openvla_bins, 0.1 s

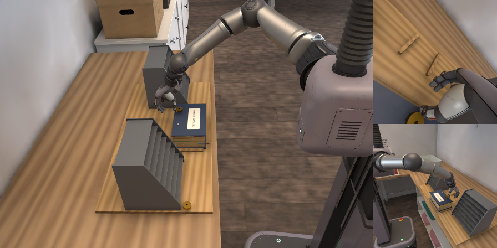R -69 -59 1193, 28 78 56, -93 6 37, 37, tips 11 16 104, 20 65 105, 6 66 105, -9 34 55. Base. Camera 1561, -6 -77 -64

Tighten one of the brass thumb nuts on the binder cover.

130 127 129 128 128 128 133 128 127 128 128 128 128 128 128 128 128 128 128 128 128 128
